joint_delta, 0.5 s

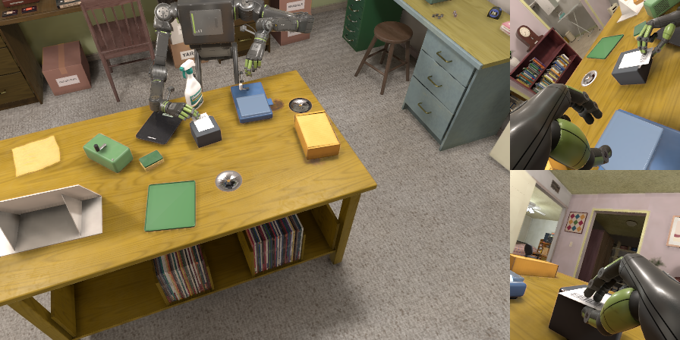R joints 35 13 -12 68 102 -53 -59, 616 -60 840, 25 80 -54, 53 35 77, 12, tips 16 32 124, 24 58 126, 6 60 125, -10 40 66, -22 39 60. L joints 71 70 -53 127 71 -66 32, 458 218 967, 19 -9 -98, -88 42 -21, 39, tips 15 -20 125, 23 -74 126, 6 -74 125, -10 -40 66, -21 -39 59. Torso joints 311. Base. Camera 2071 187 2125, -65 1 -76, 5 100 -3

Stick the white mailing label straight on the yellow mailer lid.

R502501499504498501506489t499507500i500493500m500498500r500500500l500499500 L500500500499500500500501t500500500i500499500m500500500r500500500l500500500 B500500500
